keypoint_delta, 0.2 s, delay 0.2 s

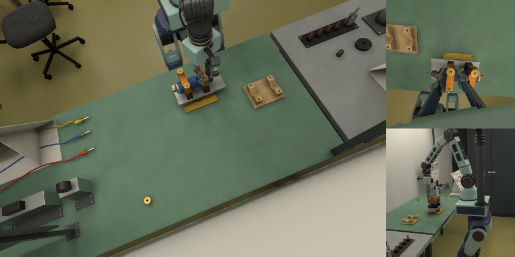R -27 641 443, 0 100 0, -75 0 -66, 24. Base. Camera 789, -10 93 36, 99 11 0

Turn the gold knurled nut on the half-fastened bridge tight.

R500500500486500475514500525 B500500500
